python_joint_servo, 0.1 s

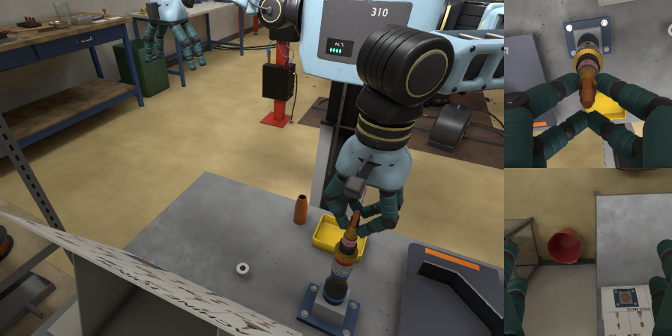R joints 6 108 12 117 -66 98 120, 365 -372 347, 0 0 -100, 0 100 0, 112, tips 19 -66 131, 19 66 131, -19 66 131, -19 -66 131. L joints 95 23 -90 67 -87 93 -53, 573 125 240, 0 1 -100, -11 -99 0, 8, tips 19 12 130, 19 -13 130, -19 -5 127, -19 5 127. Torso joints 785. Base. Camera 914 136 554, -71 -39 -59, -48 88 0
right.servo_j([0.104, 1.881, 0.218, 2.036, -1.147, 1.707, 2.086])
right.gripper.move(0.112)
right.move_thumb(0.019, -0.066, 0.131)
right.move_index(0.019, 0.066, 0.131)
right.move_middle(-0.019, 0.066, 0.131)
right.move_ring(-0.019, -0.066, 0.131)
left.servo_j([1.652, 0.398, -1.579, 1.164, -1.515, 1.624, -0.918])
left.gripper.move(0.008)
left.move_thumb(0.019, 0.012, 0.130)
left.move_index(0.019, -0.013, 0.130)
left.move_middle(-0.019, -0.005, 0.127)
left.move_ring(-0.019, 0.005, 0.127)
torso.move(0.785)
base.move(0.000, 0.000, 0.000)

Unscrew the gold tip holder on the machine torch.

right.servo_j([0.102, 1.882, 0.219, 2.036, -1.146, 1.705, 2.087])
left.servo_j([1.654, 0.360, -1.583, 1.132, -1.512, 1.617, -0.215])
left.gripper.move(0.000)
left.move_thumb(0.019, -0.007, 0.121)
left.move_index(0.019, 0.015, 0.115)
left.move_middle(-0.019, 0.014, 0.115)
left.move_ring(-0.019, -0.014, 0.115)
